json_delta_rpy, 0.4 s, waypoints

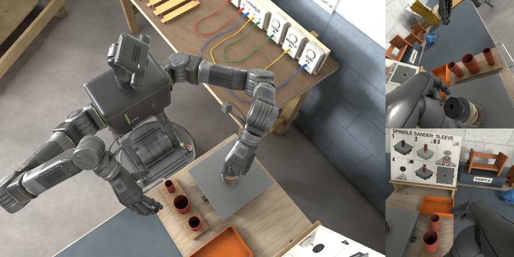R 454 -128 252, 12 48 -87, 97 -24 0, 96, tips 15 -12 123, 21 106 124, 4 106 125, -13 107 122, -28 104 102. L 522 126 200, 0 0 -100, -36 93 0, 36, tips 15 -11 125, 15 -82 125, 6 -44 74, -10 -40 66, -21 -39 60. Base. Camera 717 -112 1099, -38 21 -90, 57 82 -5

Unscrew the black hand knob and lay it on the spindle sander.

{"right": {"position": {"x": 0.0, "y": -0.1, "z": 0.1}, "rotation": {"roll": 0.0, "pitch": -0.1, "yaw": 0.0}}, "left": {"position": {"x": 0.1, "y": -0.3, "z": -3.9}, "thumb": {"thumb_x": 0.1, "thumb_y": -0.4, "thumb_z": 0.0}, "index": {"index_x": -0.2, "index_y": -0.3, "index_z": 0.0}, "middle": {"middle_x": 0.0, "middle_y": 0.0, "middle_z": 0.1}, "ring": {"ring_x": -0.1, "ring_y": 0.0, "ring_z": -0.4}, "little": {"little_x": 0.3, "little_y": 0.0, "little_z": 0.2}}, "base": {"forward": -0.1, "left": -0.3, "turn_left": 0.0}}
